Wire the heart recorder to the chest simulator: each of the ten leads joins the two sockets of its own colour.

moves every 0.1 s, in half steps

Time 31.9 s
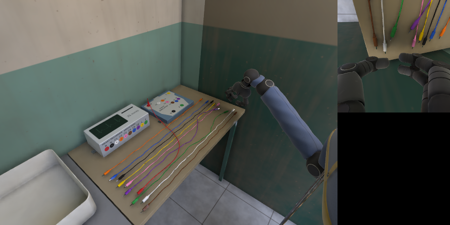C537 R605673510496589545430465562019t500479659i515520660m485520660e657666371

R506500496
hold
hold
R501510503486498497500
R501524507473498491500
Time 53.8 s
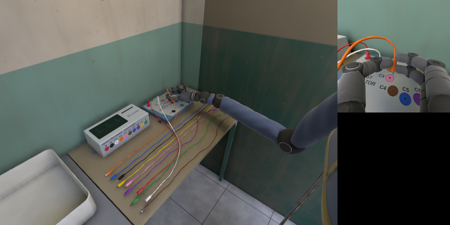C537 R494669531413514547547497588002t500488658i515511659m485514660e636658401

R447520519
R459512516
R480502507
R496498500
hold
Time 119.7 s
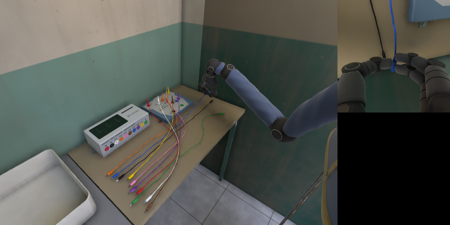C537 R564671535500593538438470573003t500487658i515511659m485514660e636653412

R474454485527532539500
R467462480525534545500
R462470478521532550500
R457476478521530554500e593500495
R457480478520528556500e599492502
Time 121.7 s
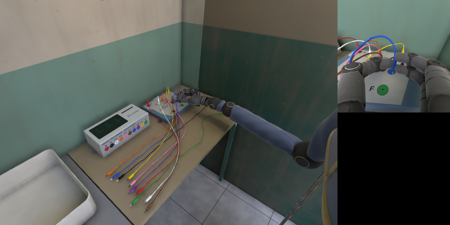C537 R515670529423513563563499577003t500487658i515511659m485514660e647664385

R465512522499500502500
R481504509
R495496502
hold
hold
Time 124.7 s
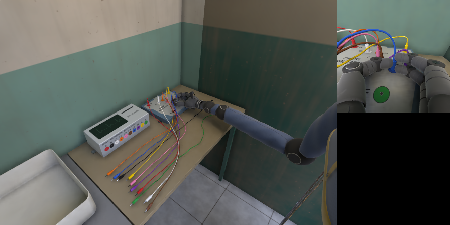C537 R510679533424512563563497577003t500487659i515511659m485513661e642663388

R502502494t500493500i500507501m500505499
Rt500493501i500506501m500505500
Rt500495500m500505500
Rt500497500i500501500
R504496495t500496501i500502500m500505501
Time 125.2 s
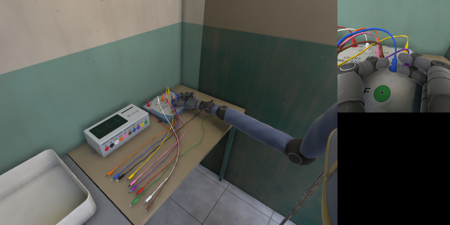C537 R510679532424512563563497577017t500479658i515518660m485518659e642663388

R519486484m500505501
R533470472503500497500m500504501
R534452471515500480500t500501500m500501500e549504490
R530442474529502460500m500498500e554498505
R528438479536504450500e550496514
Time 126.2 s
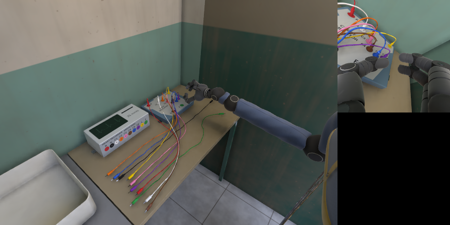C537 R528661525443536574540434564020t500478659i515520660m485520660e664661393

R557498515503504441500
R553502518496502440500e518464587
R553504519490500440500
R554506522483498441500
R552506521481494442500
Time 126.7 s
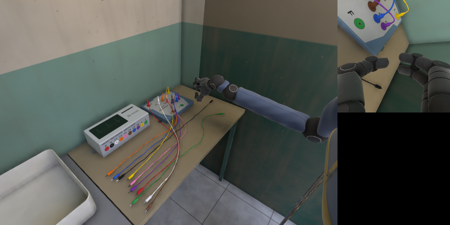C537 R544663530471564571500426567020t500478659i515520660m485520660e670652414

R554504520480490444500
R556506521478486448500
R553510518477480451500
R554514516477474456500
R555514514479470461500
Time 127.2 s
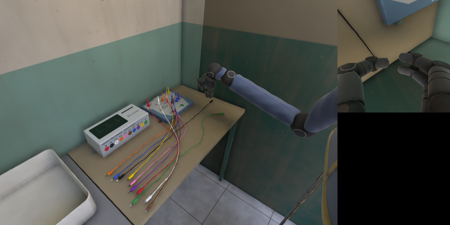C537 R560667535496584554457450575020t500478659i515520660m485520660e658651418

R556518512481466466500
R556516512482464471500
R551518508481470477500
R542516504483476484500
R523508501490486492500
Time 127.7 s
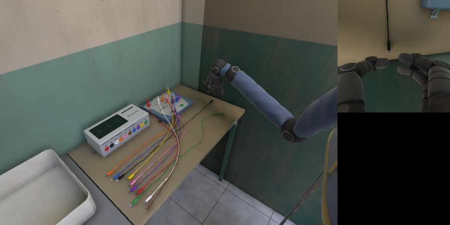C537 R574672538503592539427476564020t500478659i515520660m485520660e645654412

hold
hold
hold
R496516498484500496500
R492538499470498494500
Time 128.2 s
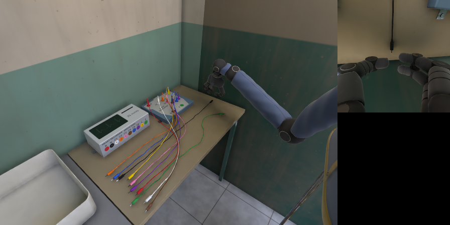C537 R575674538505594534425481563020t500478659i515520660m485520660e640654412

R484546498466498494500
R486544497467498495500
R492544494476498496500
R496546494486500498500
R498538495494500498500
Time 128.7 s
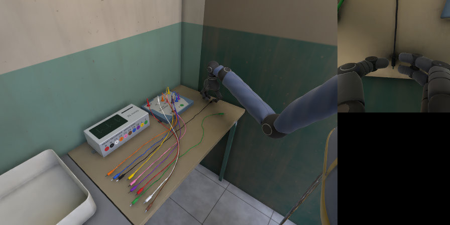C537 R573689537507599508424500565020t500478659i515520660m485520660e624650416

R500526496
R499512497
R499502497
hold
hold
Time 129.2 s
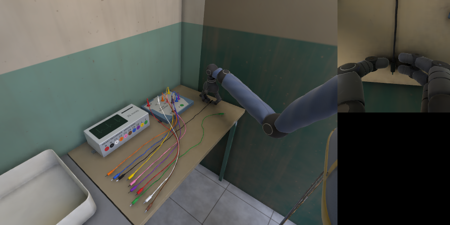C537 R572692537508599508424501565019t500478659i515519659m485520660e625650416

R502498496501500503500t500503500i500498502m500497500
R502496496t500502499i500500501m500498499
Rt500504497i500497499m500496498
R501496498t500507496i500495498m500494497
Rm500495498
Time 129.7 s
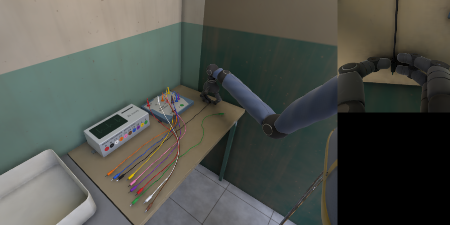C537 R572692537507599508424500565008t500484656i515515658m485515658e624650416

Rt500504499i500496499
Rt500503500i500497500m500497500
hold
Rt500501500m500497500
Ri500500501
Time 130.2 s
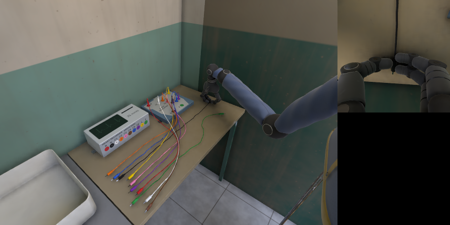C537 R572692537507599508424500565004t500486656i515512658m485514659e624650416

Rt500501501
hold
hold
Rt500502499i500499500
hold
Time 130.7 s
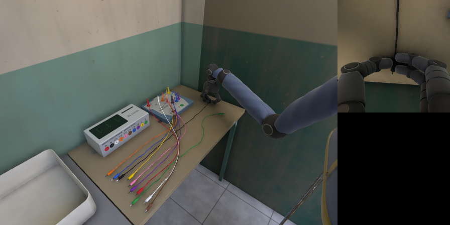C537 R572692537507599508424500565004t500486657i515512659m485514659e624650416

Rm500498500
Rm500497500
Rt500503499i500498500
Rm500496499
Rt500504498i500497499m500495498
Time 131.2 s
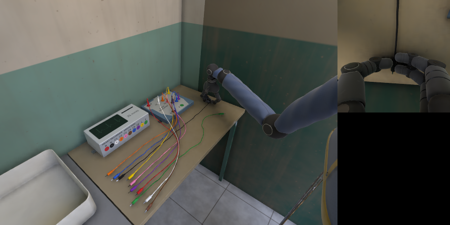C537 R572692537507599508424500565004t500486658i515512659m485513660e624650416

Rt500505498i500497499
Rt500506497i500496498m500494497
hold
R502494496t500508496i500495498m500492497
R501484498t500510495i500493497m500491496
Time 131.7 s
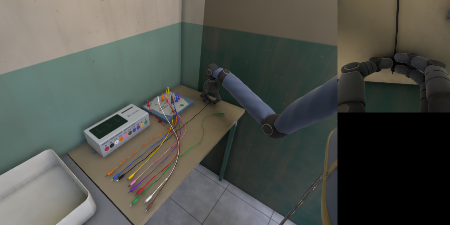C537 R572692537507599508424500565003t500487658i515511659m485513660e624650416

R499470497502500501500t500507497i500496498m500493497
R500450496508500501500t500507496i500495498
R500434494517504501500
R502422494533512503500
R499418491547520511500t500509495i500494497m500491496
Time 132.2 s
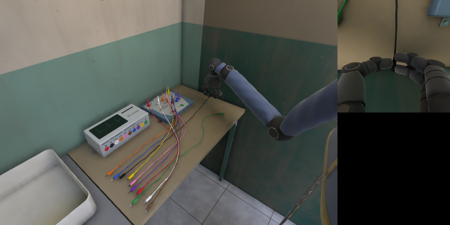C537 R572676537506596526428486568003t500487658i515511660m485513661e631652414

R486426481550524521500t500510494i500493496m500490495
R469434470546526530500t500511494i500492496m500489495
R456452460540524538500
R445468454536524545500
R441480450526520552500i500492495
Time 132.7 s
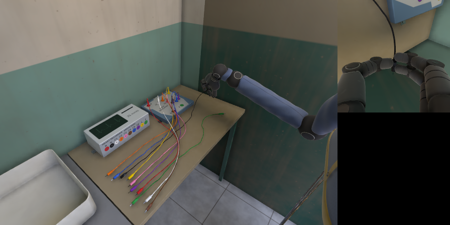C537 R560662528489578561457441568002t500487659i515511660m485513661e667652415

R441484450522518557500
R437486448516516561500e563496485
R440484452510512560500
R439486449505508561500
R437486448500506563500e474552385
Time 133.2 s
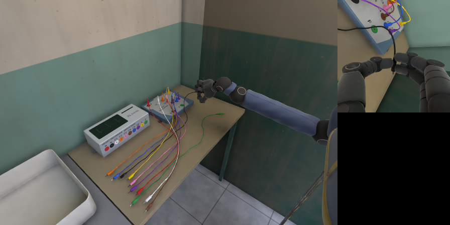C537 R543658515459557571504423564002t500487659i515510660m485513661e679653407

R438488451496504563500e466548382
R440488452491502563500e464540392
R440488452486500561500e466530410
R438488451479496561500e468522426
R437488453476492557500e469516444
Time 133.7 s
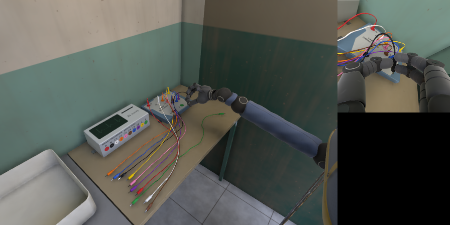C537 R525655503433536565542446573002t500487659i515510660m485513661e669663381

R439488453475490557500e468512457
R437488453471488555500e466510467
R435488452468486552500e463508478
R431492457467486545500e457504489
R429500467469486539500
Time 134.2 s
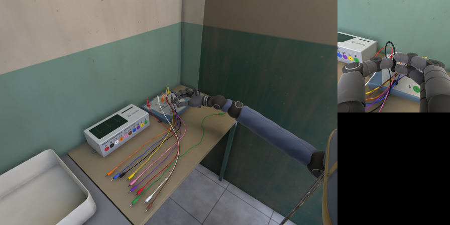C537 R506652491414516549549491587002t500487659i515510660m485513661e658666371

R455524514482490523500
R485554557t500510494i500493496
R508566566499498502500i500492495
R512568544t500511493m500488494
R509556519t500510494i500493496m500489495
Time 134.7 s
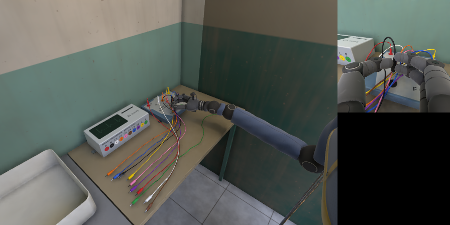C537 R504667503412512545546500589002t500487659i515510660m485513661e653665379

R505544504t500508495i500494496m500491495
R502526496
hold
hold
hold
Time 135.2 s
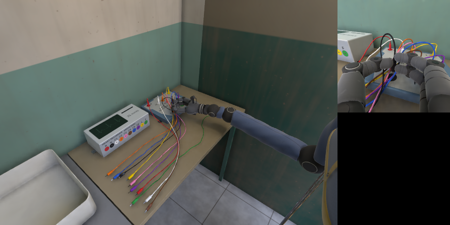C537 R504672503412512546546500589002t500487659i515510660m485513661e653665379

hold
hold
hold
hold
hold
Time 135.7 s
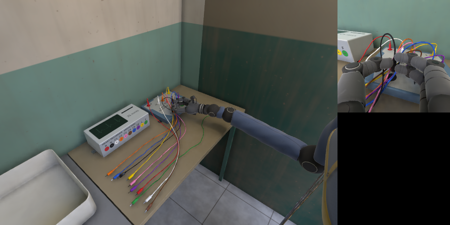C537 R504672503412512546546500589002t500487659i515510660m485513661e653665379

hold
hold
hold
hold
hold
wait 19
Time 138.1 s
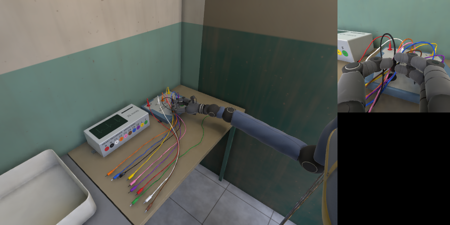C537 R504672503412512546546500589002t500487659i515510660m485513661e653665379

hold
hold
hold
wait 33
R499500497503500499500
R495502496503500497500
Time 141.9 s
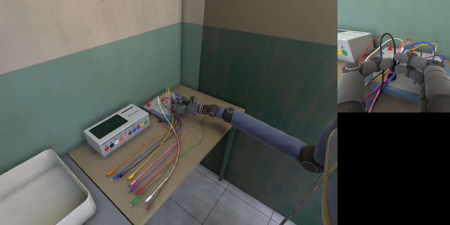C537 R504673503412512546546498589002t500487659i515510660m485513661e653665379

R495502496
R498504495
R500504496
R502504496
R501504498
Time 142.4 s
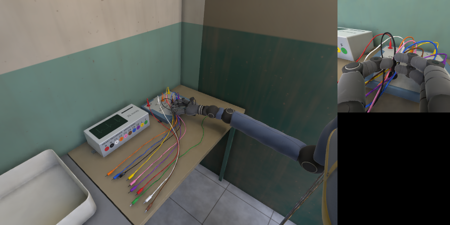C537 R503675503412513546546498589002t500487659i515510660m485513661e652665379

R501504498
R500502496
R502504496
R502504496
R502504496
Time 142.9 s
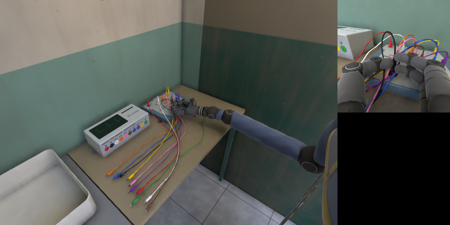C537 R503676502412513546546498589002t500487659i515510660m485513661e652665379

R502504496t500510494i500493496m500490495
Rt500511494i500492496m500489495
Rt500511493i500492495m500488494
R501498498
Rt500512493i500491495
R501500498t500518488i500487492m500483490
R502504496t500521485i500484490m500480488
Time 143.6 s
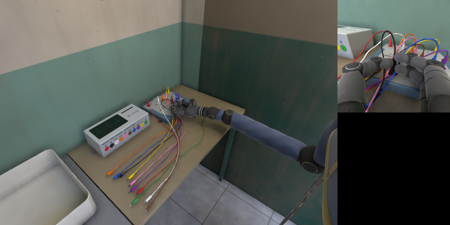C537 R503677502412513546546498589002t500487659i515510660m485513661e652665379

R503508497
R503512497
R503514497i500484490
R503514497
R502514496
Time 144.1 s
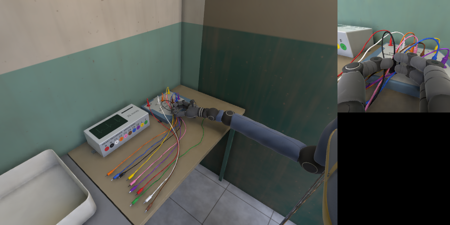C537 R504678502412512546546498589002t500487659i515510660m485513661e652665378

R502516496
R503518497
hold
hold
hold
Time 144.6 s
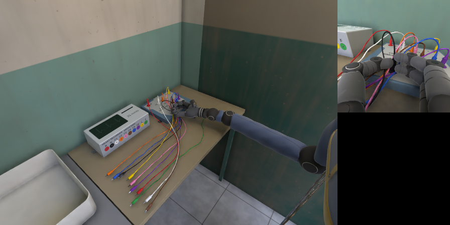C537 R504678502412512546546498589002t500487659i515510660m485513661e652665379

R503510497
R503502497
R503500497t500515489i500489493m500486491
Rt500503496i500500497m500496496
Rt500494500i500508500m500504499
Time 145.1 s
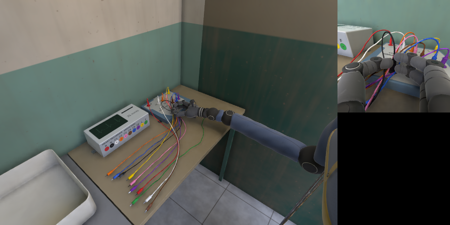C537 R504678502412513546546498589002t500487659i515510660m485513661e652665378

Rt500493500i500509500m500505499
Rt500493500m500506499
Rt500497500m500506500
R501500498
R503498497t500498500i500502500m500506501
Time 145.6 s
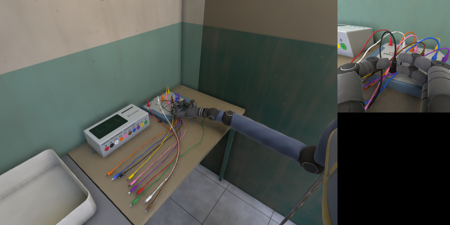C537 R504678502412513546546498589016t500480659i515519660m485518659e653665378

R522486489m500506501
R541468480503502497500m500505501
R547440476517508479500m500501501
R545420475532514459500m500498500e546500478
R554420479532518448500m500497500e543498485
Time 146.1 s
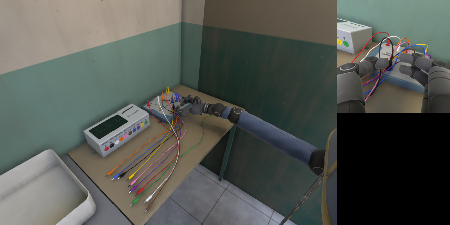C537 R513668498418521553549480585021t500478658i515520660m485523660e662665373

R571436486527518446500e538498492
R584460496517516444500
R592486503507514442500
R594500508500510442500
R593508510494508441500
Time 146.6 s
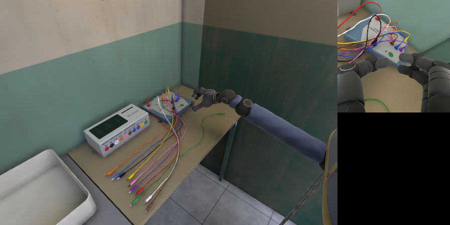C537 R537660497444550566539445574020t500478658i515520660m485520660e672664375

R595510511490506440500e539474590
R594510513486502440500e538468602
R594510513483500441500e512478576
R593510515482498445500
R591514509472496452500
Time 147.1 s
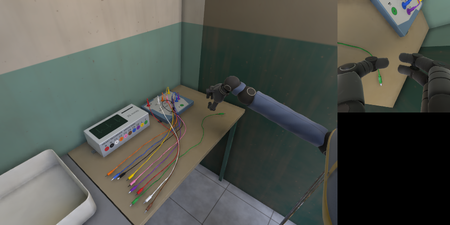C537 R563665500479579558509442581020t500478658i515520660m485520660e679658393

R589514509467496458500
R581520503464496468500
R575518507462500476500
R563520504466502482500
R550514503474500485500
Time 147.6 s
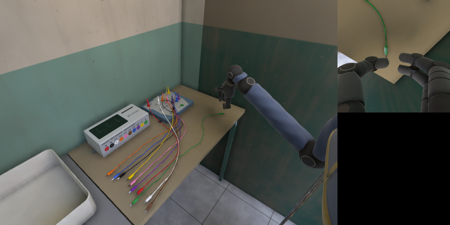C537 R585671502500596529494471595020t500478658i515520660m485520660e655664384

R528508501486500492500
hold
hold
hold
R488516497489500495500
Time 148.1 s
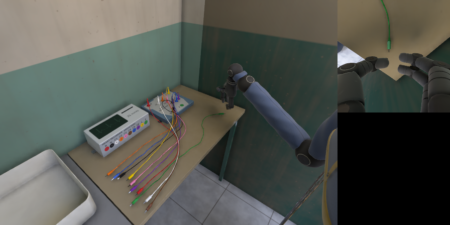C537 R589672502503597523494477597020t500478658i515520660m485520660e653663386

R475538498478500491500
R466552499472502489500
R466554499472502489500e433488531
R476550496481500494500
R483544493492500499500
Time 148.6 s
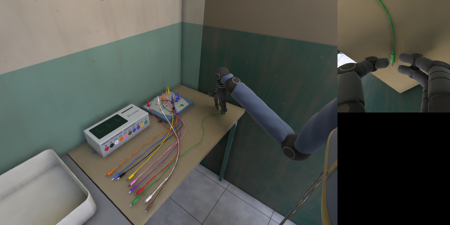C537 R582686502511599501493500600020t500478658i515520660m485520660e639661393

R494534493498500499500
R500524496
R499512497
R498502499
hold
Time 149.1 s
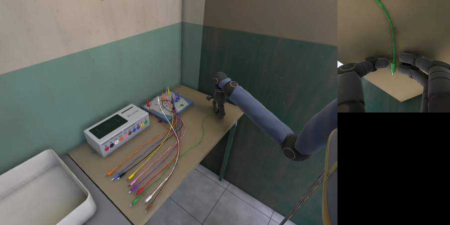C537 R581692502511599500493501600020t500478658i515520659m485520660e639661392

Ri500500501
Rt500503500i500497501m500497500
R502496496t500501499i500499500m500499499
R503496497501500503500t500504498i500498499m500497499
Rt500506497i500496498m500495498
Rt500506497i500495498m500495498
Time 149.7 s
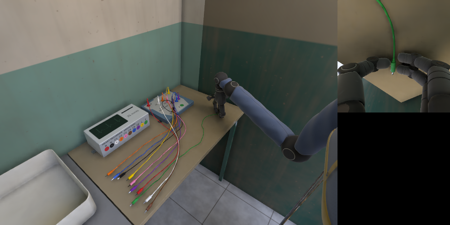C537 R581692502510599501493500600012t500482657i515517659m485517659e639662391

Rt500500502i500499501m500498501
Rt500501503i500498502m500497502
Rt500501503i500497502
Rt500504501i500496501m500496501
Rt500499500i500495500m500500499
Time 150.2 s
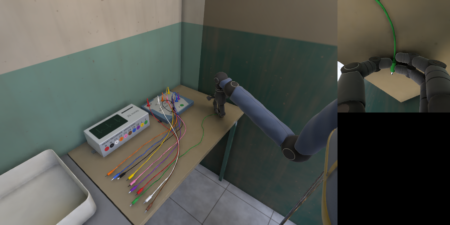C537 R581692502510599501493500600004t500486659i515512660m485513660e639662391

Rt500499500i500495500m500501500
Ri500494500
Ri500494500
Rt500501499i500499499m500499499
Rt500504498i500498498m500496499
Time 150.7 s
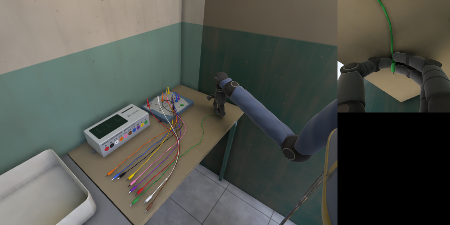C537 R581692502510599501493500600004t500484659i515507661m485514660e639662391

Rt500505498
hold
Rm500497498
Ri500496498m500496498
Rt500504498
